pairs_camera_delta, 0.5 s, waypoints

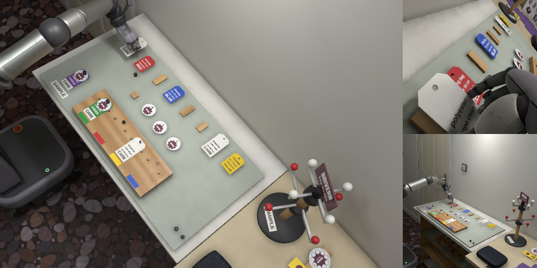R -277 -362 1520, -2 37 93, 64 72 -28, 34, tips 13 7 104, 13 72 105, 6 37 60, -8 34 54. Base. Camera 1314, 11 -41 -90

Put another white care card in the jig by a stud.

position x=-30 y=+176 z=-101 rotation rx=+0.0 ry=-0.2 rz=+0.1 grip=-3 thumb thumb_x=+0 thumb_y=+2 thumb_z=+0 index index_x=+0 index_y=-1 index_z=+0 middle middle_x=+0 middle_y=+0 middle_z=+1 ring ring_x=+0 ring_y=+0 ring_z=+0 | base forward=+0 left=+0 turn_left=+0.0
